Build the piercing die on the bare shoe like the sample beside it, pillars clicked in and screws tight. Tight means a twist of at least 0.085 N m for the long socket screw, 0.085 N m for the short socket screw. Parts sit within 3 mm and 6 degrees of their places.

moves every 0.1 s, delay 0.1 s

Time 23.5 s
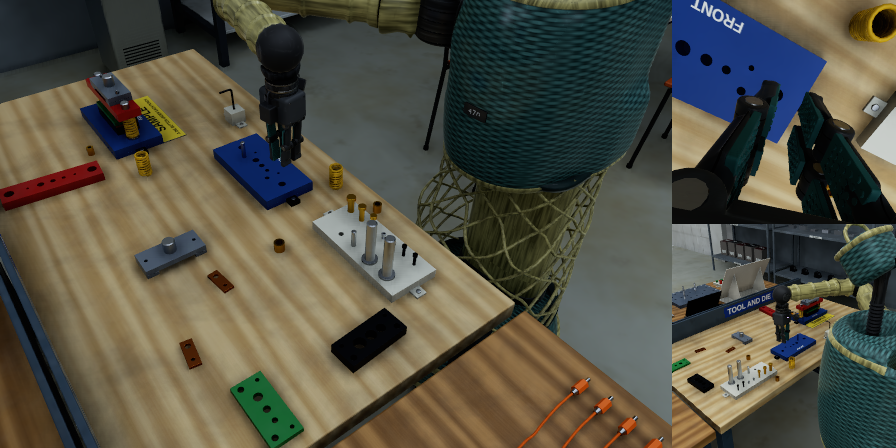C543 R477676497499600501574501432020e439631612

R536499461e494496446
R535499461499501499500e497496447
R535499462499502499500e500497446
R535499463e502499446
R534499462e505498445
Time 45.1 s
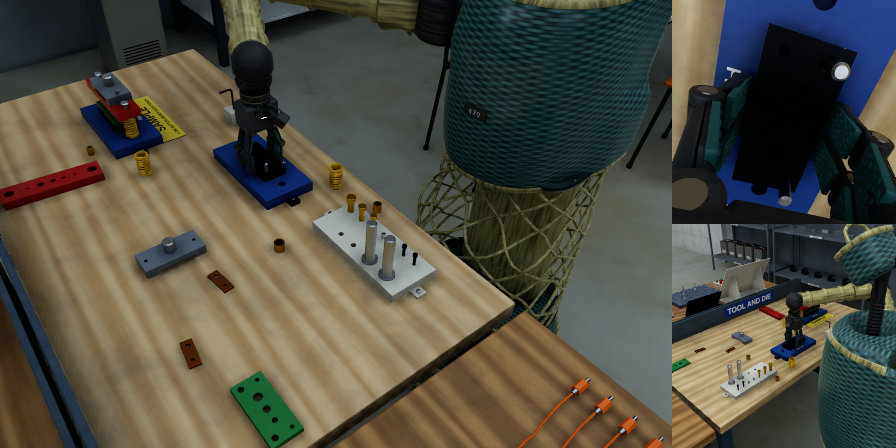C543 R460693517500600500420500440062e447635636

R495464501e500492501
R485461503e501492501
R470470504500501500500
R457481506
R449485508
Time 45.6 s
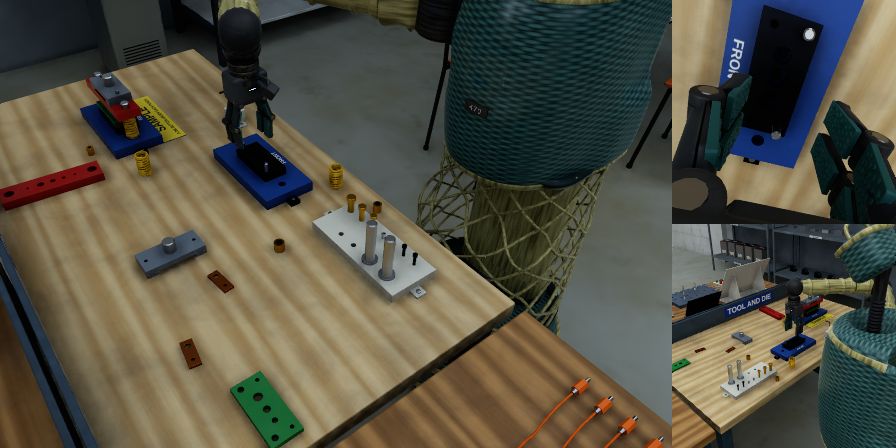C543 R453676518500600500420500440062e447631637

R449487508
R450488508500501501500e501499501
R449488508e500500499
R448488508500501501500e499499497
R449488507e498497495
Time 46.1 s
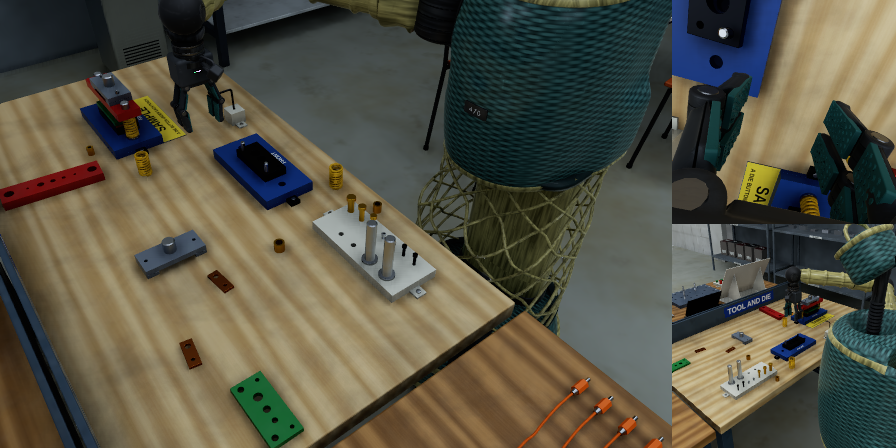C543 R425669522500600500419500441062e448629639

R450488507501501501500e497497493
R450488507e496496490
R448491507500501501500e495497488
R448495508e495498487
R448497508e494498484
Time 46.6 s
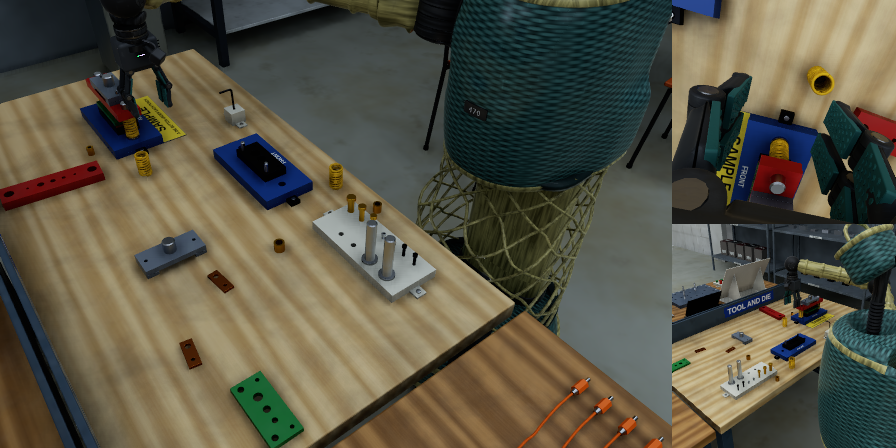C543 R397662527501600500418501443062e446627634

R448498507e493498481
R448498507500501501500e493496479
R449500507e492497476
R453508507500501502500e492501477
R461520506e494504482
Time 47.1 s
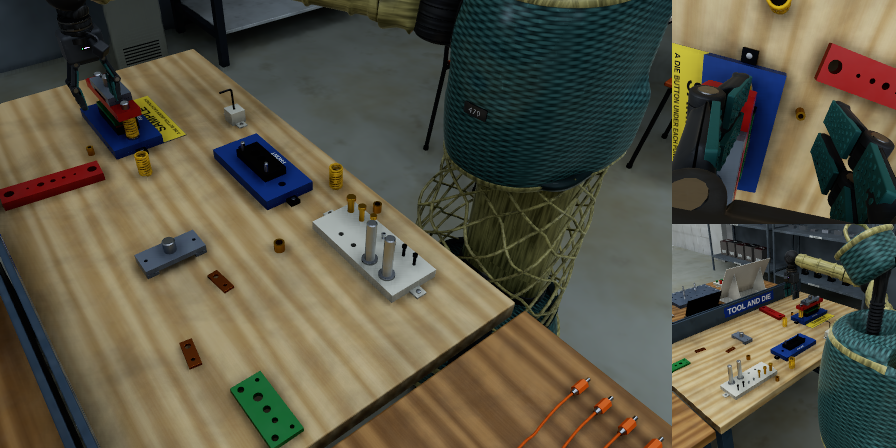C543 R369661531502600499418501443062e443626623

R477535503e497510492
R492545501e499515501
R500544499e499516503
R502537499e500515504
R501528500
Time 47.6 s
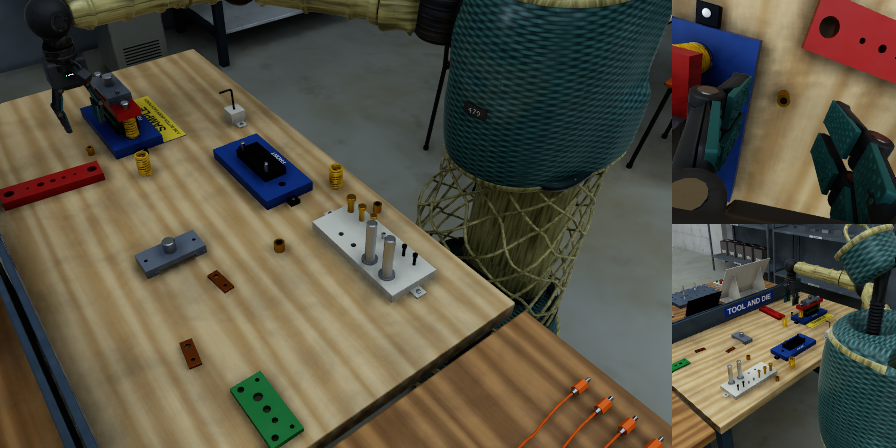C543 R358680533501600499417500444062e441632619

R501520500
R501510500
hold
hold
hold
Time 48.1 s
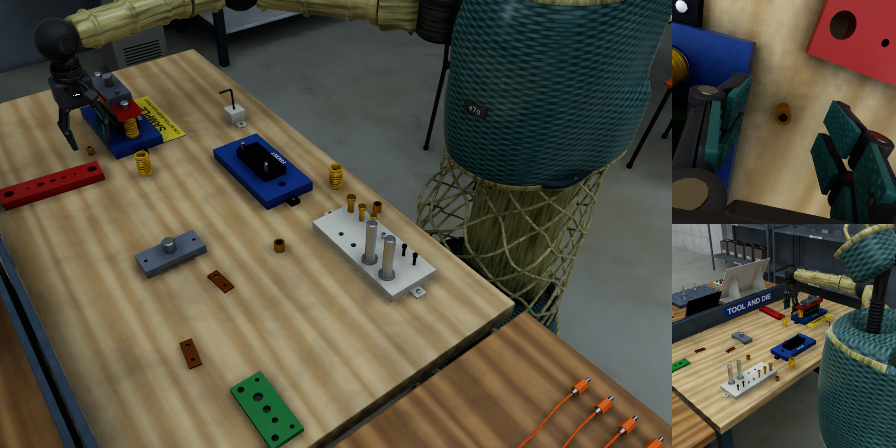C543 R358689533500600499417500444062e441635620

R501499499
R500504499501500500464
R499512498
R499516498
R499515499
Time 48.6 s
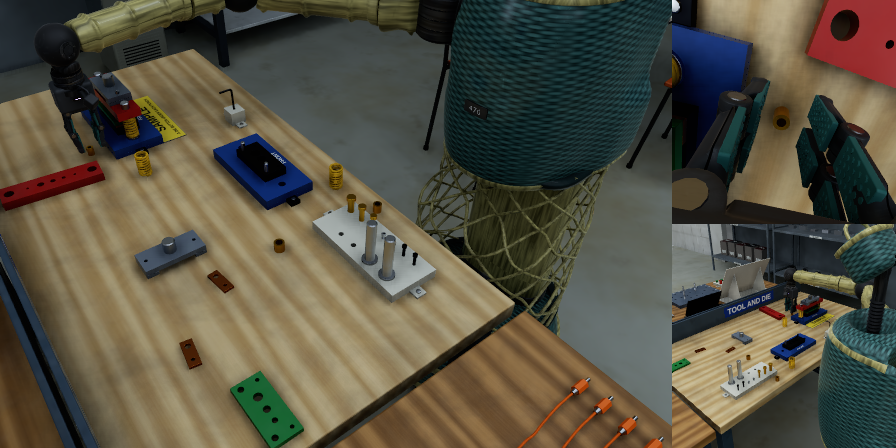C543 R357692533500600500417500444026e441635619

R500510500
hold
hold
hold
R501499499500500500474
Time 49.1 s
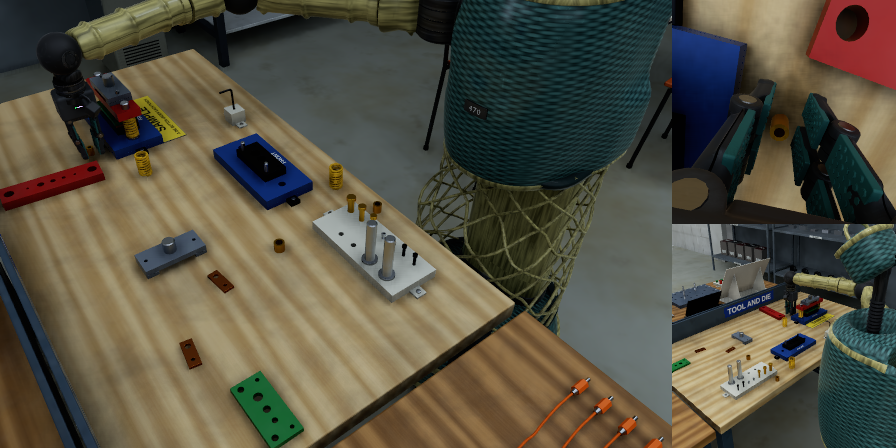C543 R357696533500600500417500444026e441637619

hold
hold
hold
R500492500
R500479500e500497500
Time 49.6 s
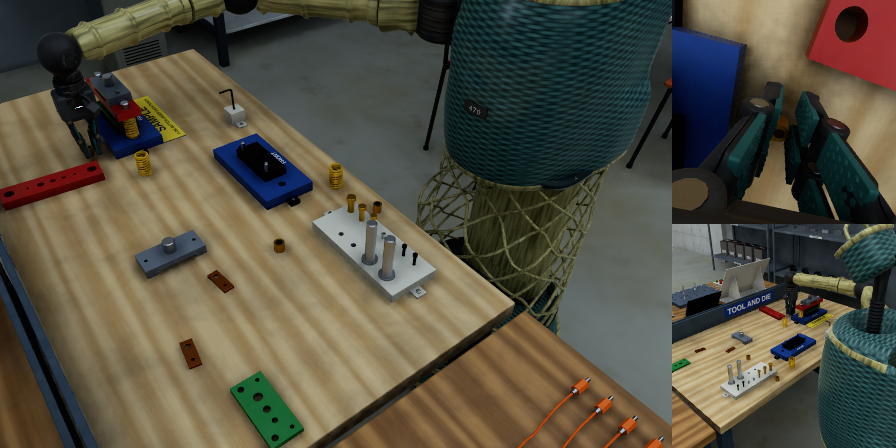C543 R357696533500600500417500444014e441637619

R502465499
R505457499
R510452498500494500500
R518453497500484500500e502487506
R524454496500478500500e502489507
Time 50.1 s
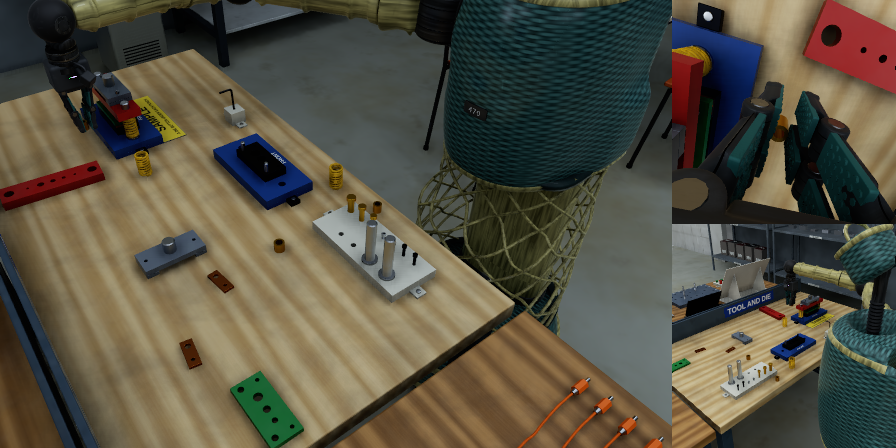C543 R360675532500600500421500438014e441631620

R529457495500476500500e502488507
R536466493500475499500
R545482492501476499500
R551495491501476499500
R553502490500475499500e506504518
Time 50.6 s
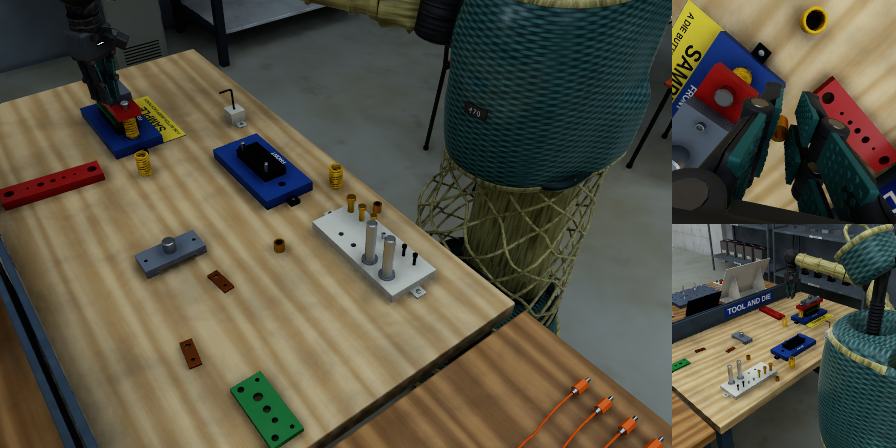C543 R379659529499600500456500410014e444625627

R553506491500475499500e505507516
R552509491500476499500e505505514
R552512491500476499500e504505511
R552512490500476498500e503507509
R552512490500476499500
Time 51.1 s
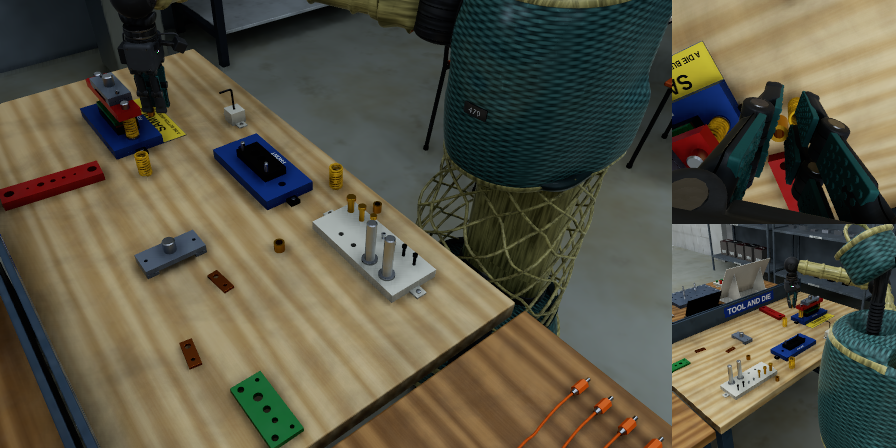C543 R407663524499600500500500400014e447628635

R552513491500475499500
R552512491500475499500
R552512491500476499500
R552513491500476499500e499505497
R552513490500476499500e498505496
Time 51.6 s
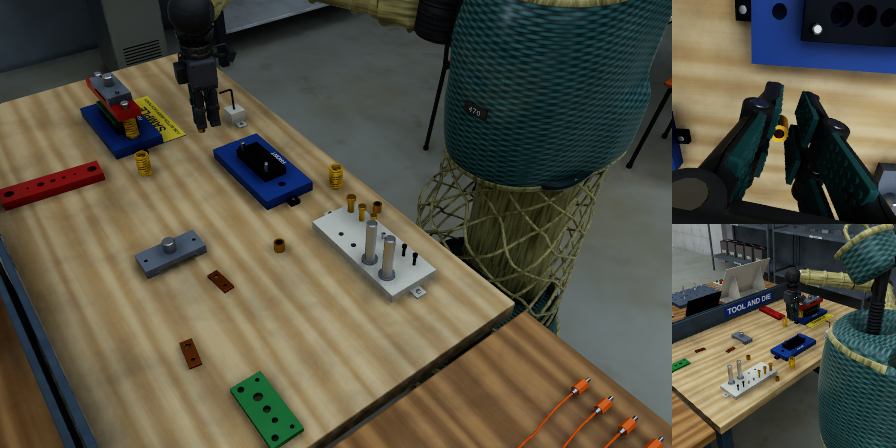C543 R435669519499600500544501410014e448629638

R552512490500476499500e497503494
R551511491500476499500e496504490
R545513492500479499500
R536516493500484499500
R526518495500489499500
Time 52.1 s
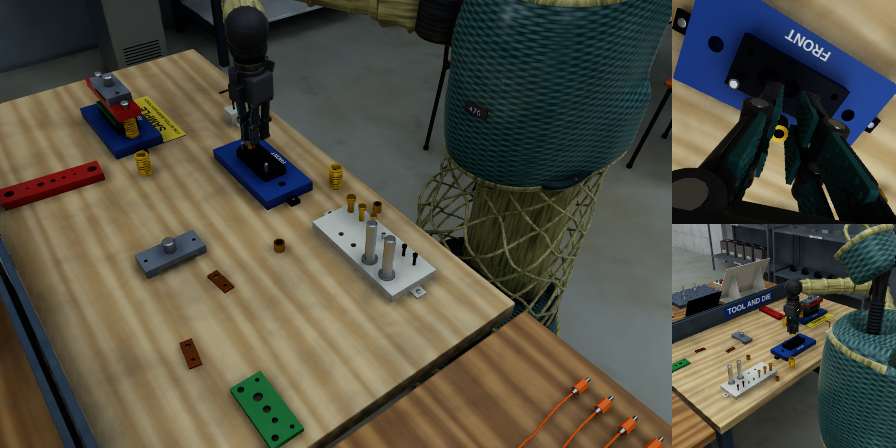C543 R460676515499600500577501436014e446631634

R514518497
R506513499500499499500
R502506500
hold
hold
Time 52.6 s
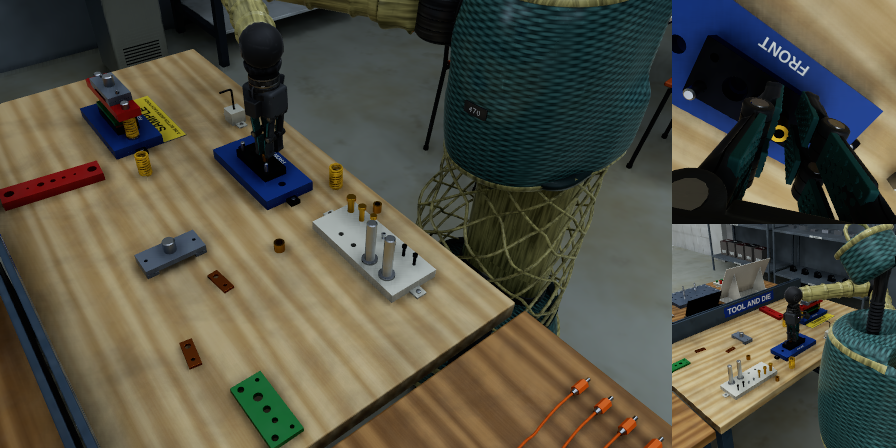C543 R465683514500600500581500441014e445633632

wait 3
R500500499
hold
R500500500
hold
hold
R501502500
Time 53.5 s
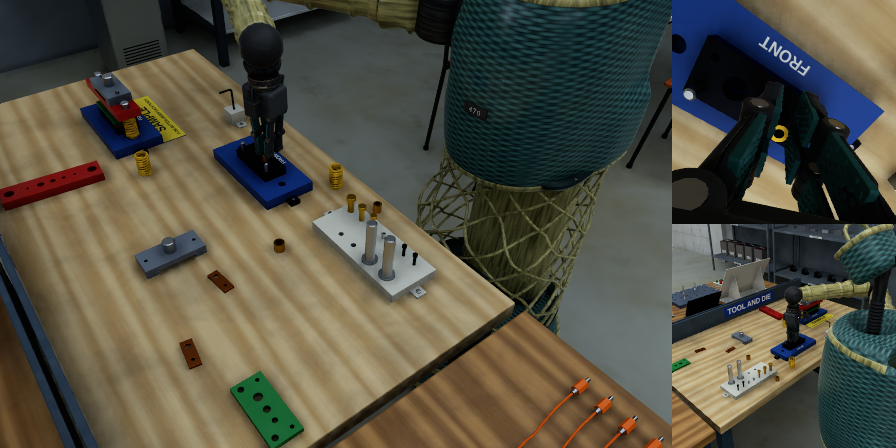C543 R465683514500600500581500441014e445633632

R502505500
R502506501
R501505500
R500505500
R500504500
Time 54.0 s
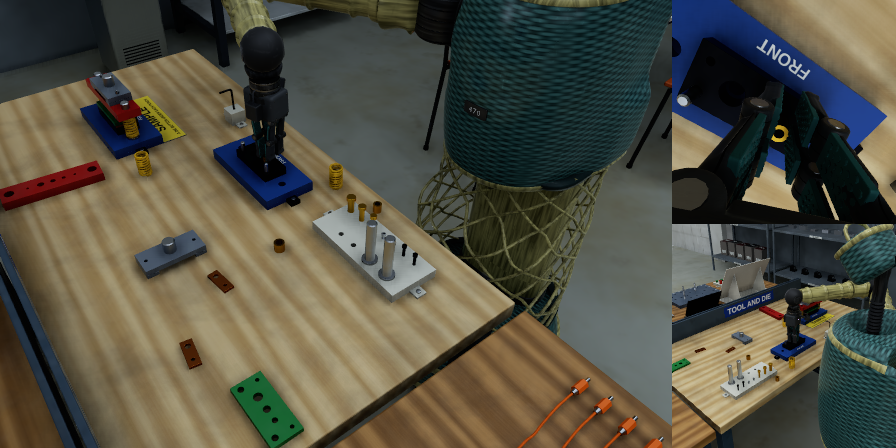C543 R466685514500600500581500441014e445633633

R501502500
hold
hold
R500502499
R500504499
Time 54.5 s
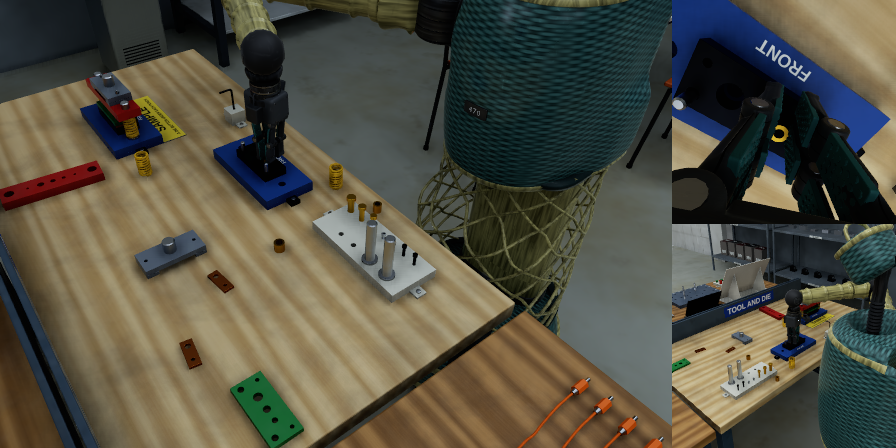C543 R466686514500600500581500441014e446634633

R500504500
R501503500
R501502500
Re500503499
hold
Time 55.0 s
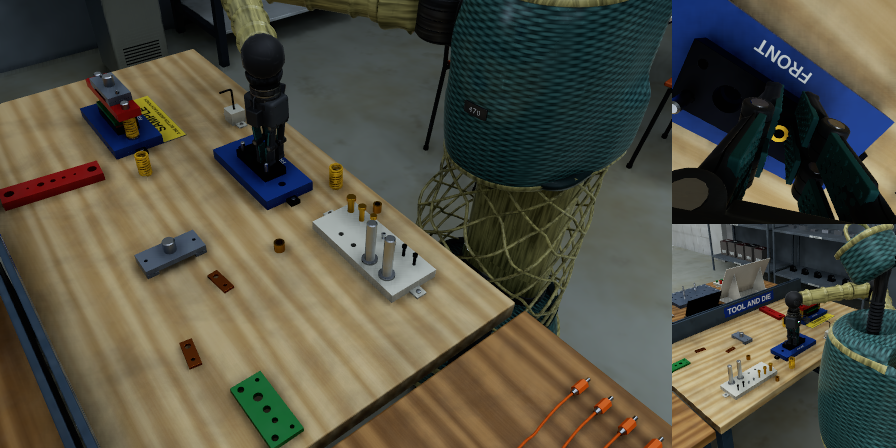C543 R466688514500600500581500441014e446634633

hold
R500499499500500501510
R501500499500500501507
hold
hold
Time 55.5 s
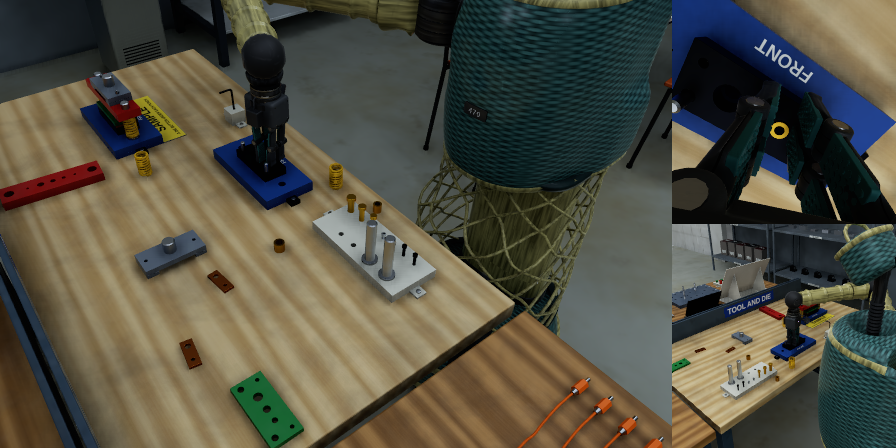C543 R466688514499600500581501441022e445635633

R500497500
R500487500
R503476499
R514474493500504500500e496492490
R527479487500508499500e493493479
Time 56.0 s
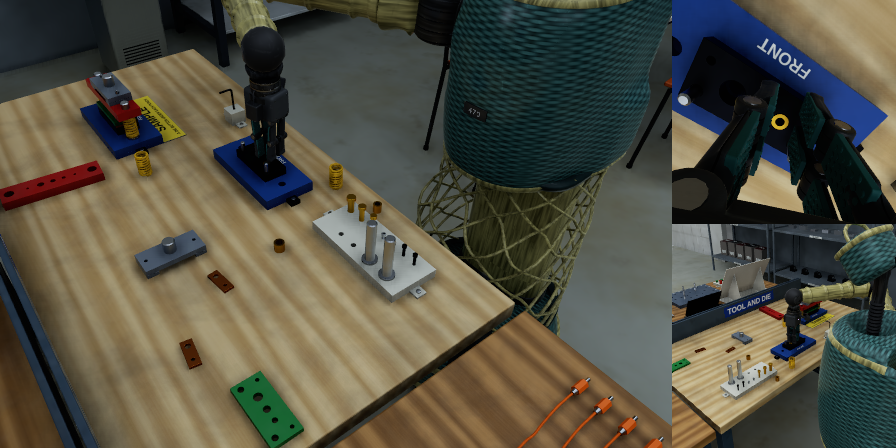C543 R466683514499600500581501441021e445632632

R537490481500512499500e490495471
R543498479500515500500e489496463
R546503478500517500500e489496459
R547504477500518500500e490495453
R547503478500517499500e492495451
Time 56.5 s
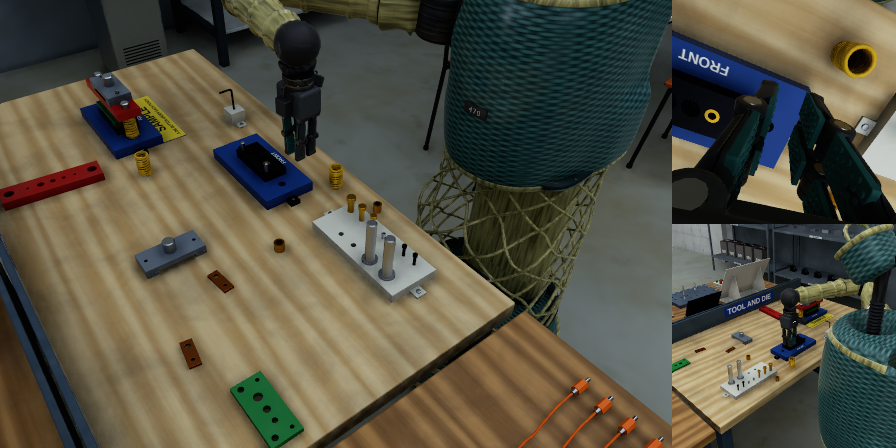C543 R485678505499600500565500424021e440630616

R546503478500517499500e493496451
R545503479500517499500e496496448
R545504478500517500500e497495446
R544507479500517500500e500496445
R541510481500516499500e502500450
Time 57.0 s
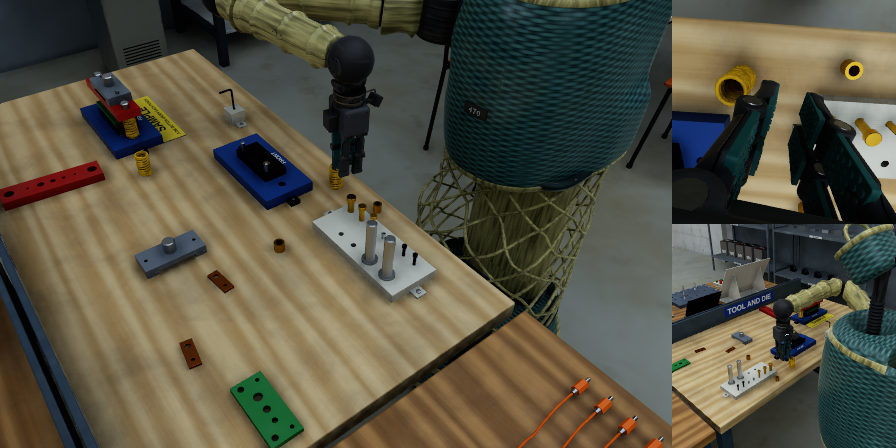C543 R510680493499600500537501407021e437627587

R534514484499514499500e504504457
R527516487499512499500e503507467
R520513491500509499500e503508475
R514510494500506500500
R507505496499503500500
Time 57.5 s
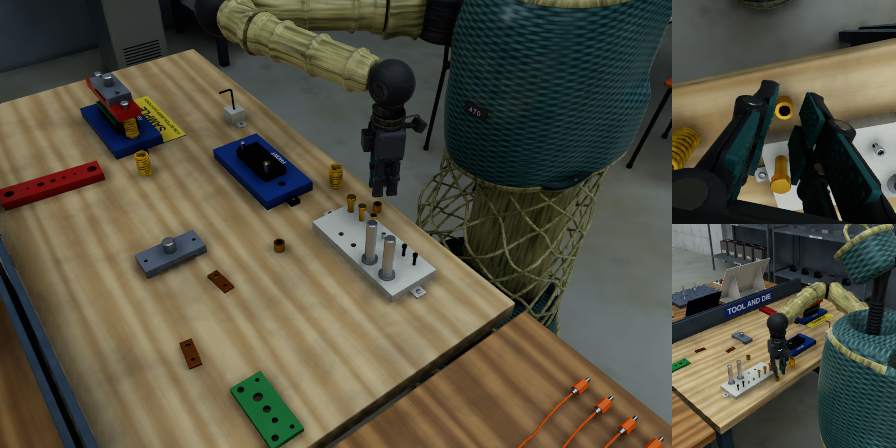C543 R527687484500600501513501401021e438628565

hold
R500500500
R500500500500500500500
R500501500500500500508
R498509501
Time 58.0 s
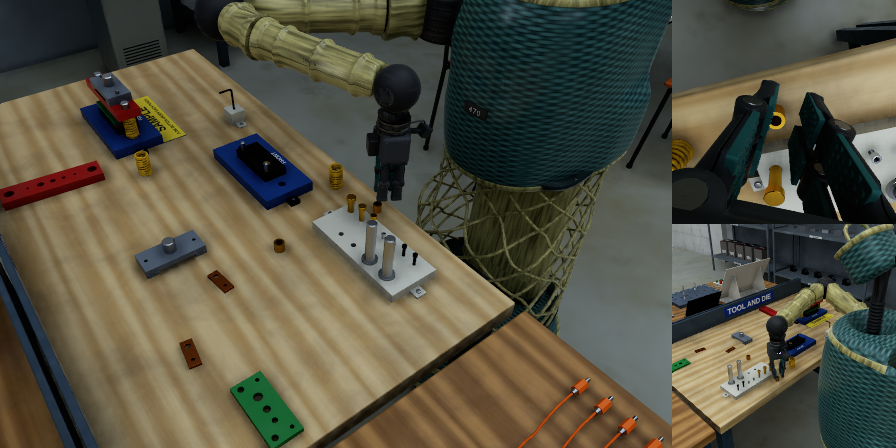C543 R529689483500600500510500401021e438629562

R495517502
R496518501e499512504
R498514501e498511501
R500507500
hold
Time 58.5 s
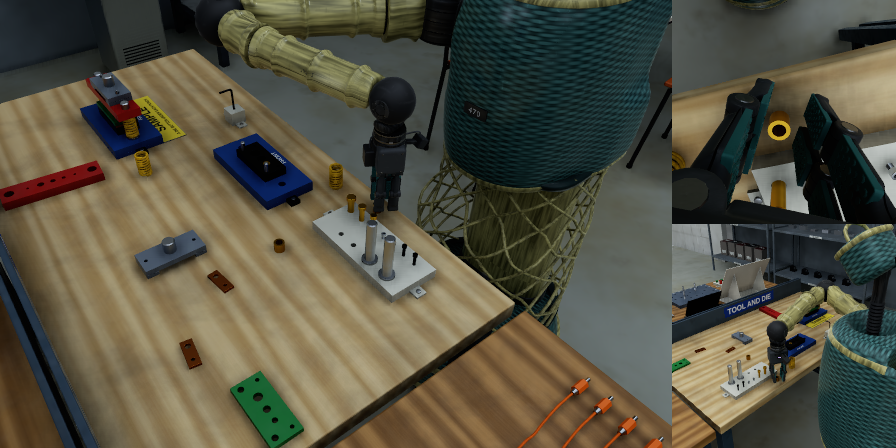C543 R528695484500600500510500401029e438633564

hold
hold
R500500500500500500471
hold
hold
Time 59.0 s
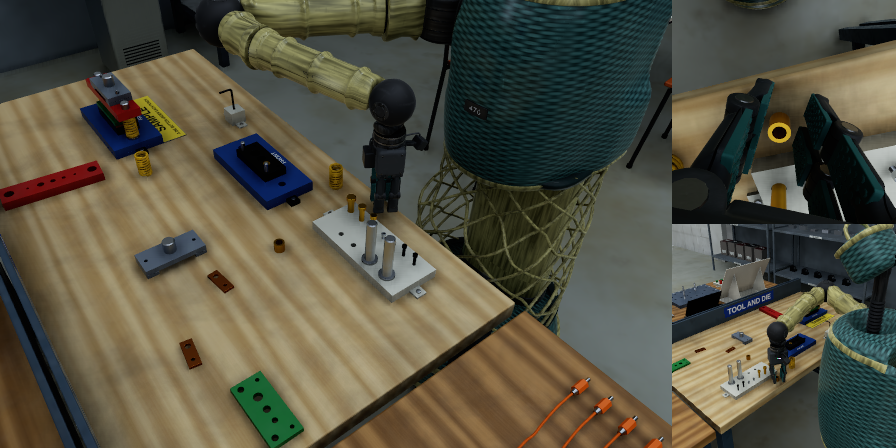C543 R527696484500600500510500401027e438634564

hold
R500497500
R499486500
R495474502500502500500e501485506
R486468506501508500500e498484519
